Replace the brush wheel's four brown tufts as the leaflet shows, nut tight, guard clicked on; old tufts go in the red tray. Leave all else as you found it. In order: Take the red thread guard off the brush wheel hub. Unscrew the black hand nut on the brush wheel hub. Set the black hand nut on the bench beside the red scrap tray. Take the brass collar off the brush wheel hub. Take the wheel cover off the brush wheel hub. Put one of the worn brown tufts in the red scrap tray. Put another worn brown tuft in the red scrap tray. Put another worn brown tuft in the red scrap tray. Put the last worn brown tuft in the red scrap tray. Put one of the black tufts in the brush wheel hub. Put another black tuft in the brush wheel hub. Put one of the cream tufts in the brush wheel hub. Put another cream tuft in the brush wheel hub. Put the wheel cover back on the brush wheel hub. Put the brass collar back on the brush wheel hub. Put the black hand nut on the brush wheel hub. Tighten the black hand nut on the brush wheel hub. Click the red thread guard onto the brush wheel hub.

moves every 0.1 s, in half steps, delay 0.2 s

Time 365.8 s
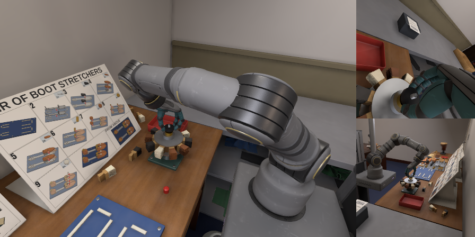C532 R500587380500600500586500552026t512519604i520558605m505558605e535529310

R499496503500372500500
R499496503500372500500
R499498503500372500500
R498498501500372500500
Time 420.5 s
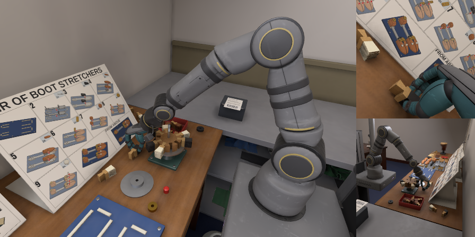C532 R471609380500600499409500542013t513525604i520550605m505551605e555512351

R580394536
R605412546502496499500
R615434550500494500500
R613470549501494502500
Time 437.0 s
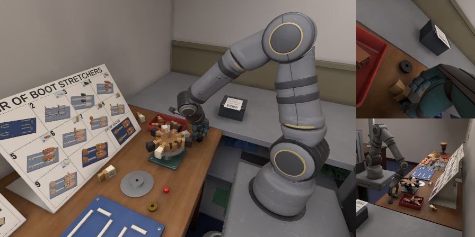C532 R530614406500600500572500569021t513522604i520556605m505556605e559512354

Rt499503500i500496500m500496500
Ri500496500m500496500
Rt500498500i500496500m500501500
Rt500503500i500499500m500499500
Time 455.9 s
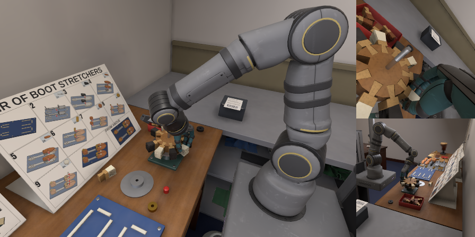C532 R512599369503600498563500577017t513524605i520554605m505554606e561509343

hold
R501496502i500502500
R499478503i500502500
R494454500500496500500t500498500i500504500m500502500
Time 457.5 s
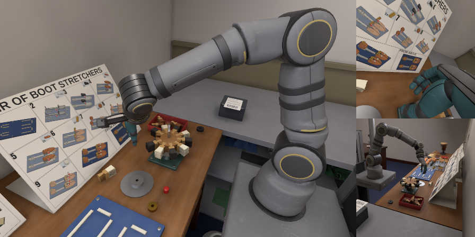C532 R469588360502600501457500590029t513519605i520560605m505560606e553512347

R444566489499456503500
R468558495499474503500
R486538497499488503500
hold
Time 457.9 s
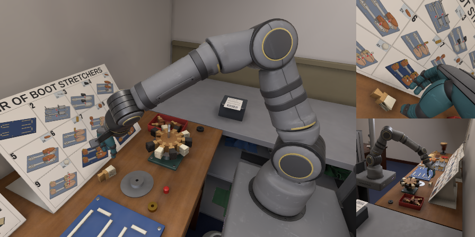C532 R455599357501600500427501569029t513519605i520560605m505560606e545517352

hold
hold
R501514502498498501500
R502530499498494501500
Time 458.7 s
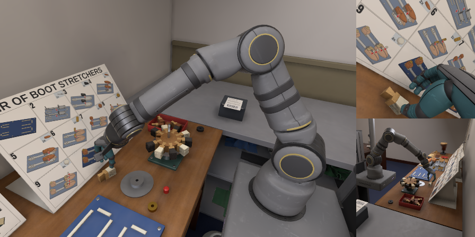C532 R454608356500600500423500564029t513519605i520560605m505560606e541520353

R500518500t500506500i500496501m500494500
Rt500506500i500495500m500494500
Rt500505500i500493500m500494500
R501500502t500505500i500493500m500494500
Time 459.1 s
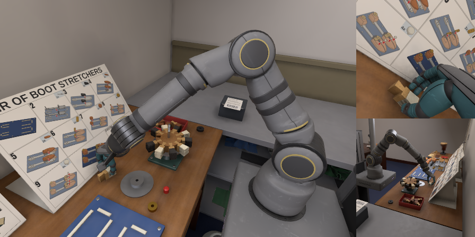C532 R454614356500600500422500563021t513523605i520558606m505556606e539521353

Rt500500499i500493500m500499500
Rt500502499i500497499m500497499
Rt501509497i499496498m500495497
Rt502517496i499495498m500493497
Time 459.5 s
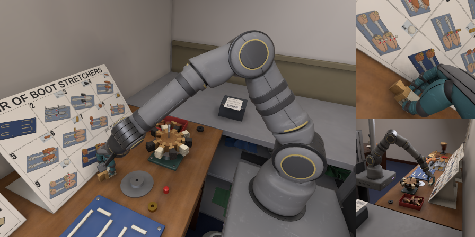C532 R454614356500600500422500563016t513523605i520551606m505553606e539521353

Rt502520494i499493497m499492496
R500496500t502518494
R503478501i499492497m499491496
R509454501
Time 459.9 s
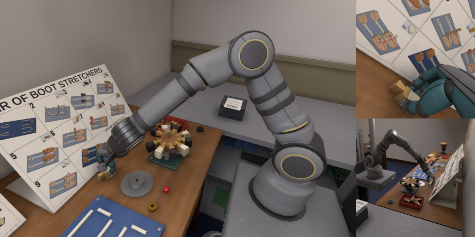C532 R454614356500600500422500563013t513526605i520551605m505552606e539521353

R536428504500496500500
R564412506500492500500
R593412509500482500500
R609422512499472498500
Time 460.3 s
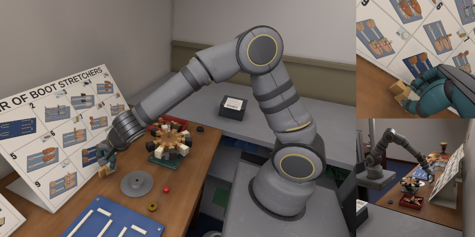C532 R458605356500600500422500562013t513526604i520551605m505552605e549515351

R598446516499466498500
R575464518499462498500
R555476520502460499500
R548476520502458499500
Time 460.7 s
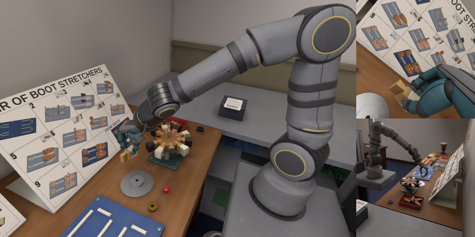C532 R476592358500600499412501548013t513526604i520551605m505552605e569507338

R543476522500450500500
R537480524498442501500
R531482527498434501500
R525486531501420502500
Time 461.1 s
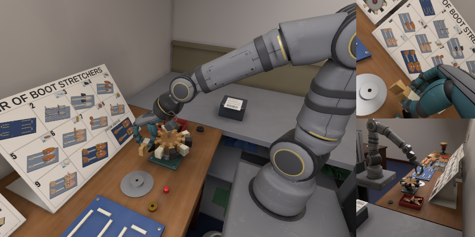C532 R484588362501600500403501526013t513526604i520551605m505552605e575506332

R517488539501404502500
R506492543501394502500
R498496546501390502500
R489502545503390501500
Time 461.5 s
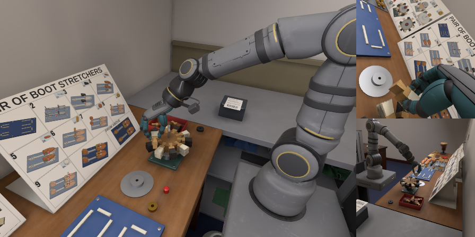C532 R489585368500600500405500469013t513526604i520551605m505552605e571507341

R482506543501390502500
R479510540500398500500
R477514535500408500500
R480520527500428500500
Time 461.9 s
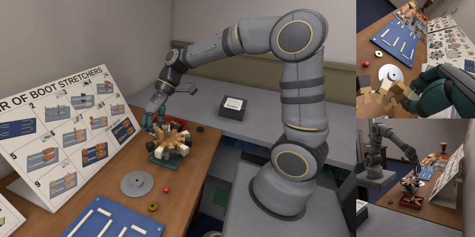C532 R487586376498600500448499415013t513526604i520551605m505552605e555514357

R484524519500448500500
R492518512500472500500
hold
hold
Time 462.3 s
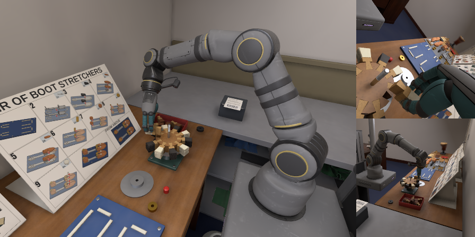C532 R484589381499600499489499401013t513526604i520551605m505552605e545522365

hold
R501502502501498502500
R501506502
R501508502501498502500
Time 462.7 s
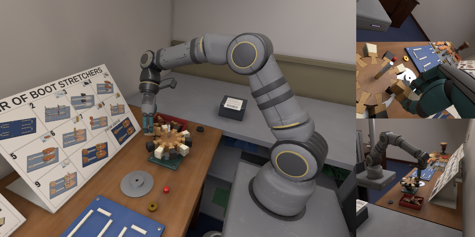C532 R484590381498600500492499400013t513526604i520551605m505552605e545523365

R501506502
R500504500
R500504500
R499504498
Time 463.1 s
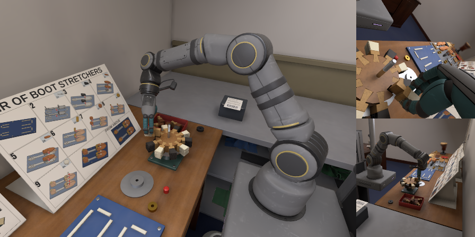C532 R484591381498600500493500400013t513526604i520551605m505552605e545523365

R499504498
R499504498
R500504500
R501504502
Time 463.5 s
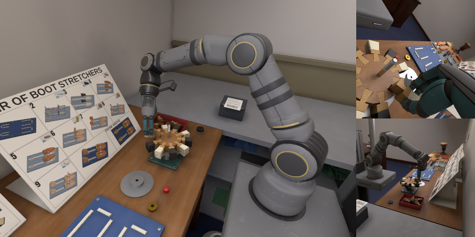C532 R484592381498600500493500400013t513526604i520551605m505552605e545523365

hold
hold
hold
R500512500
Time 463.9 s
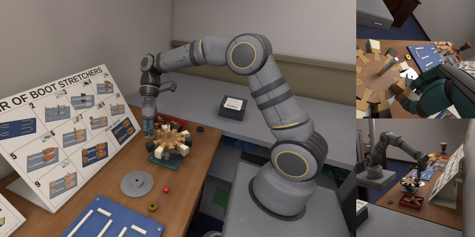C532 R484593381498600500493500400013t513526604i520551605m505552605e545523365

R500524500
R500530500
R501528502t500513496i498494498m500494497
R501518502t500504499i499498499m500498499
R500510500t500499500i500501500m500501500
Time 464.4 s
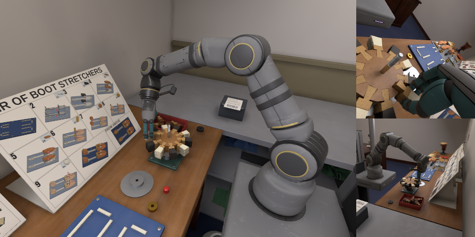C532 R484597381498600500493500400013t513526604i520551605m505552605e544524366

Rt500499500i501501500
R500500500t500498500i501502500m500502500
Rt500498500i500502500m500502500
Rt500497500i500503500m500503500
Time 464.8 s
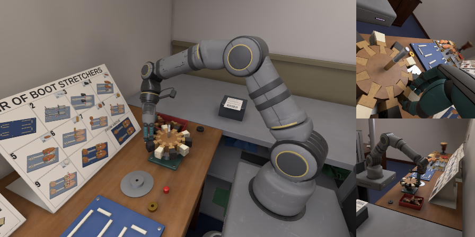C532 R484599381498600500493500400017t513524605i520553605m506553606e544524367

Rt500498500
Rt500499500i500502500m500502500
hold
R500496500
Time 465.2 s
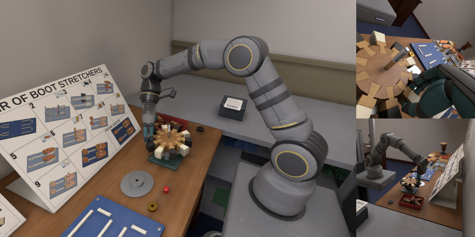C532 R484599381498600500493500400022t513521604i520556605m506556606e544524367

R500480500i500502500
R500462500t500498500i500503500m500502500
R499444492500504500500t500493500i500508500m500508500
R495440476500510500500t500488500i500512500m500512500
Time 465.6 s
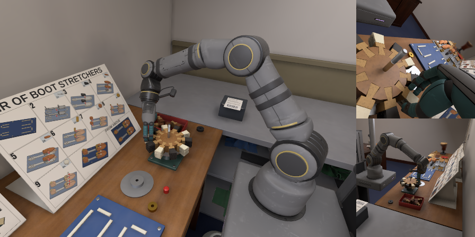C532 R484596381498600500493500400024t513521604i520558605m506558606e544524366

R489460438499522498500
R483490404499534498500
R478522384499542498500
R478540384499544498500
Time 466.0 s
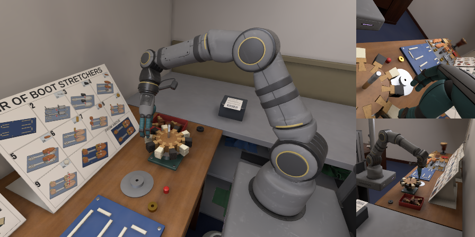C532 R482589371498600500481500402046t512510605i520569605m506569606e549518360

R481556400499538498500
R485562420499530498500
R492558450499520498500
R496548472
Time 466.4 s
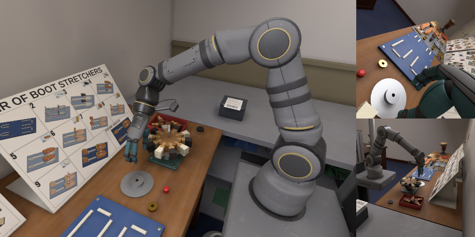C532 R478598352500600501457500410047t512509604i520569605m506570606e551514353

R498530490
hold
hold
hold
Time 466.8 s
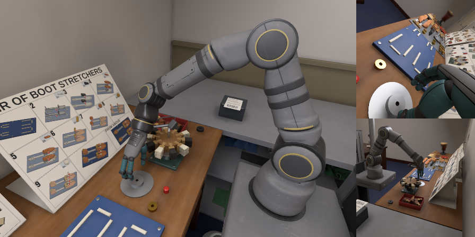C532 R478605348500600500453500412047t512509604i520569605m506570606e549515353

R499516503
R499532503
R498548501500502500500
R500552500
R500544500
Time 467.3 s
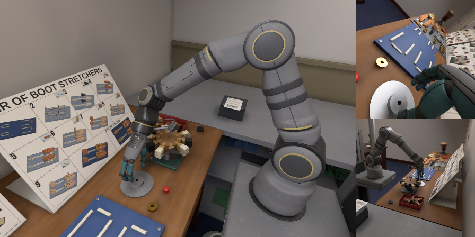C532 R477608348500600500453500412047t512509604i520569605m506570606e547516354

R501532502t500503500i500497500m500497499
R501516502t500506500i500495500m500494499
R501508502i500495500m500495500
Rt500505500i500495500m500495500
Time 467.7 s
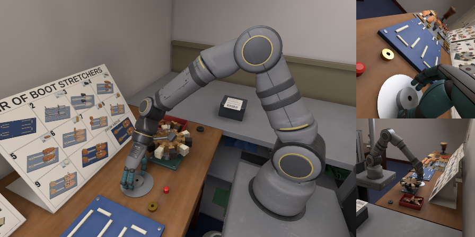C532 R477616348500600500452500412045t513510604i520568605m506568605e545519357

Rt500504500i500495500m500495500
Rt500499500i500495500m500495500
Ri500495500m500498500
Rt500504500i499499500
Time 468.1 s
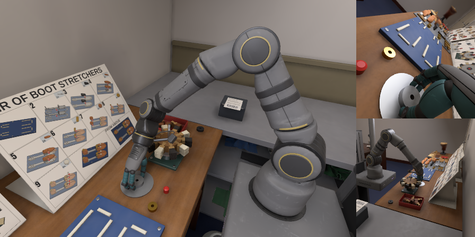C532 R478616348500600500452500412035t513514605i520563605m506562605e545519357

Rt501513498i499497499m500497499
Rt502521496i499494499m500494498
Rt502520495i499492498m499492497
Rt501516496
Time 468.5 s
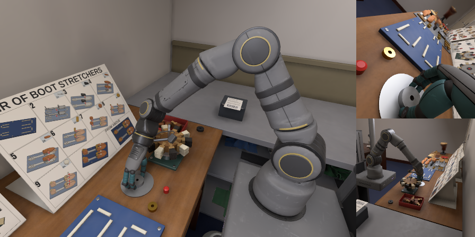C532 R478616348500600500452500412033t513515605i520561605m506561605e545519357

R500498500t501512497i499494498m500494498
R500480500t500512498i499495499
R501454502
R502420506
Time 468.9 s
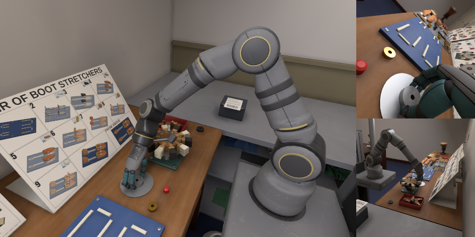C532 R478616348500600500452500412032t513516604i520560605m505561605e545519356

R506394511500502500500
R514378520500506500500t501514497i499493499m500493498
R523374532500512500500t501516497m500492498
R536382549500518500500t501518495i499492498
